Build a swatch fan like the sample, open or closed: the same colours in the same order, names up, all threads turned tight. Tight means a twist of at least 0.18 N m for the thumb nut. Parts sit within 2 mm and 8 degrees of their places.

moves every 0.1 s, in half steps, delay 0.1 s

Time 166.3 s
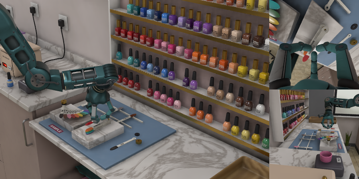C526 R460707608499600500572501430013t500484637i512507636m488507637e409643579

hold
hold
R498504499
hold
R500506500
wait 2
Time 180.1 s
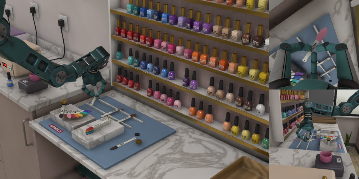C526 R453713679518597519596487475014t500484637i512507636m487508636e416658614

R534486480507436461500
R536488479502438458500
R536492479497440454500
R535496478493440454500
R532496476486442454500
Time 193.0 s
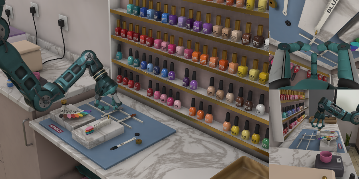C526 R475706632520598510432506573021t500481637i516509636m484509636e406672597

R543540537487500523500
R532530527490500518500
R521520519494500513500
R514512512497500508500
R507508505498500503500
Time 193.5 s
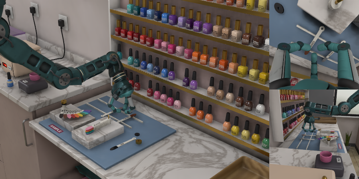C526 R485715642502600500432501574021t500481637i516509636m484509636e423656611

hold
hold
hold
R497512501
R499524502
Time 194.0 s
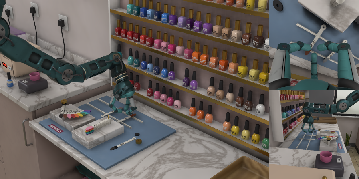C526 R486716642500600499432501574021t500481637i516509636m484509636e424653612

R499530502
R500528500502500501500
R500524500
R500518500
R502512501
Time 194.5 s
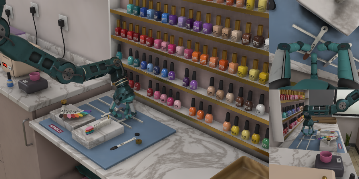C526 R486723642499600500432500574021t500481637i516509636m484509636e425652613

R500508500
hold
hold
Rt500504499i498499500m502499500
Rt500506499i496498500m504498500
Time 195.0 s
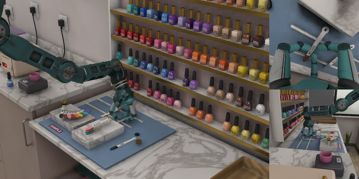C526 R486725642500600500432500574021t500481637i516509636m484509636e426651613

Rt500506500
Rt500504500i496497500m504498500
Rt500499500i495497500m499500500
hold
Ri496498499
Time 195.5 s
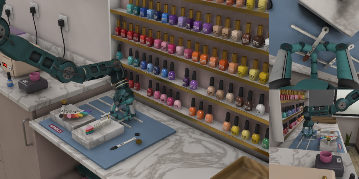C526 R486724642500600500432500574014t500484637i513507638m486508637e426651613

Rt500502499i499499498m502499499
hold
hold
R500498500
R500488500e500488500
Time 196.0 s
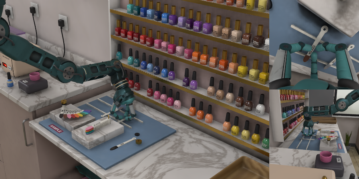C526 R486724642500600500432500574014t500484637i512507637m487508636e426651613

R500472500e500472500
R500456500e500458500
R500446500e498456499
R500444500e497458498
R500450500e498460499
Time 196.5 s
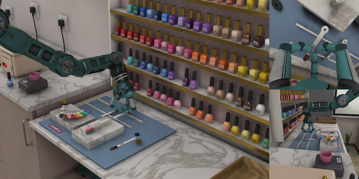C526 R486715643500600500432500574013t500484637i512507637m487507636e426645613

R500460500e500460500
R500462500e500460500
R500462500e499458502
R500458500e500458500
R500460500e500458500
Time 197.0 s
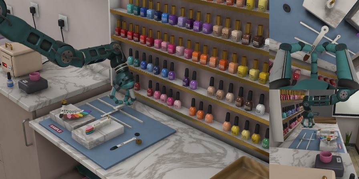C526 R486704642500600500432500574013t500484637i512507637m487507636e425634613

R500458500e500458500
R500460500e500458500
R500460500e499458502
R500468500e501456503
R500480500e501462503
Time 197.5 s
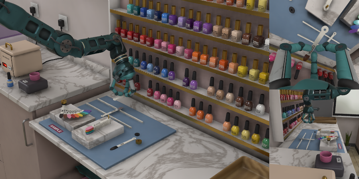C526 R486694642500600500432500574013t500484637i512507637m487507636e425624613

hold
hold
hold
hold
hold
R501500498501508498500
